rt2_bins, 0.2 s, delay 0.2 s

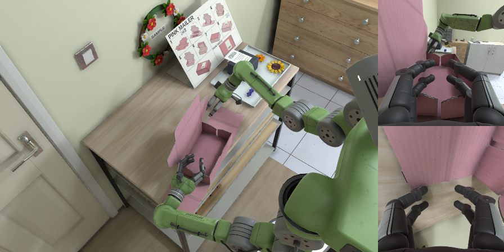R 672 -203 35, 35 47 -81, -27 88 39, 53, tips 18 -33 146, 18 35 147, -18 35 147, -18 -36 147. L 526 78 96, 21 -98 -5, -98 -21 0, 24, tips 19 20 147, 18 -20 146, -18 -21 147, -18 20 147. Base. Camera 71 532 1265, 41 -40 -82, -77 -63 -8

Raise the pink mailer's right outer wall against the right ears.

0 114 123 128 128 127 118 137 128 127 128 128 128 128 128 128 128 128 128 128 126 128 128 127 129 118 206 128 128 128 128 128 128 128 128 128 128 128 128 128 128 128
